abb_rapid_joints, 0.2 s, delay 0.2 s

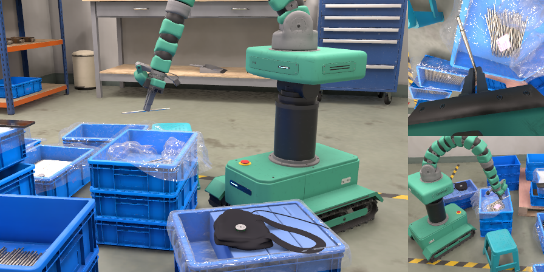R joints 36 20 18 26 40 0 -102, 451 -371 429, 34 -4 -94, 12 99 0, 5. Torso joints 50. Camera 1197 1221 812, -52 -81 -28, -84 54 0
MoveAbsJ [35.9,19.7,17.7,26.4,40.3,0.2,-101.9], vmax, fine, tool0;
g_MoveTo 5.3;
Set_torso [49.9];

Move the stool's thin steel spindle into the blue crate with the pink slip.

MoveAbsJ [22.0,22.4,24.0,23.8,35.5,1.4,-105.9], vmax, fine, tool0;
g_MoveTo 0.0;
